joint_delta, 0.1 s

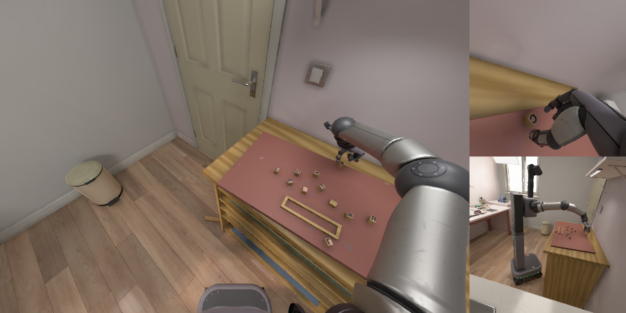R joints 111 43 37 58 87 73 -77, 573 -454 918, 0 0 -100, 2 -100 0, 23, tips 13 14 104, 13 64 105, 5 37 62, -8 34 55. Torso joints 759. Base. Head 0 48. Camera 131 -3 1430, 67 0 -74, 0 -100 0

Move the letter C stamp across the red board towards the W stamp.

R489494501479504499502501t500500500i500500500m501500500r500499500 B500500500
